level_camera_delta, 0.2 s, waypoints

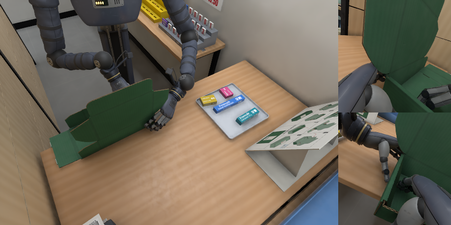R -133 707 600, 23 97 11, 52 -3 -85, 96, tips 15 -12 123, 16 105 124, 4 107 126, -13 107 122, -28 103 103. L -63 695 512, -82 55 -15, -7 17 98, 96, tips 13 12 123, 21 -101 126, 4 -101 126, -13 -102 122, -28 -101 104. Base. Camera 734, 3 79 61, 100 -4 0

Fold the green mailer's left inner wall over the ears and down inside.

R510502507502498501500t500500501i507497502m500500500r500499500l500501499 L492501496500499500489t504490503i500501500m500500500r500500500l500500500 B500500500
